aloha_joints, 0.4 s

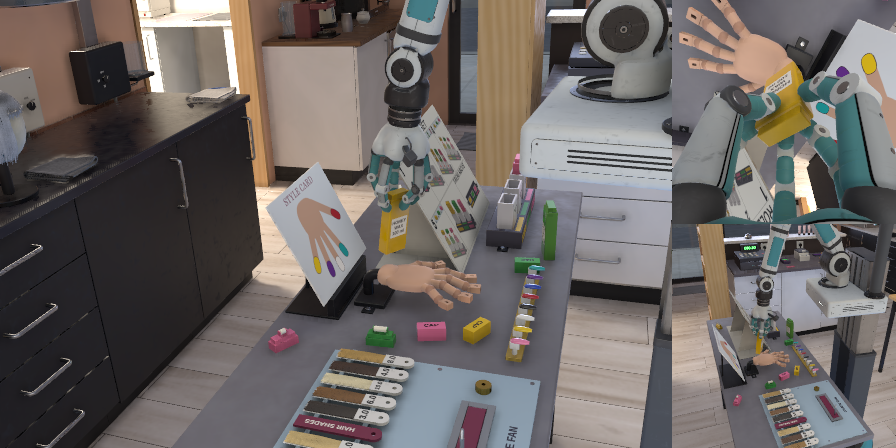R joints -5 24 138 2 10 27, 430 35 229, 12 2 -99, 90 -42 10, 20, tips 0 -19 147, 32 -10 146, 9 15 146, -9 15 146, -30 -9 146. Torso joints 901. Base. Camera -51 1180 725, 43 -81 -40, -89 -45 -6
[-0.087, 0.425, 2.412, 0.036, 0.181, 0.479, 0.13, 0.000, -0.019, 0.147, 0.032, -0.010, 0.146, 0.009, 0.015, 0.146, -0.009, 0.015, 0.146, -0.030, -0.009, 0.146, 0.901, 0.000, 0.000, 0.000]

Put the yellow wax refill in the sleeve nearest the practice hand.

[0.231, 0.371, 2.459, -0.001, 0.252, 0.013, 0.03, 0.000, -0.002, 0.137, 0.008, -0.003, 0.136, 0.000, -0.006, 0.133, -0.002, -0.004, 0.135, -0.007, -0.004, 0.135, 0.901, 0.000, 0.000, 0.000]
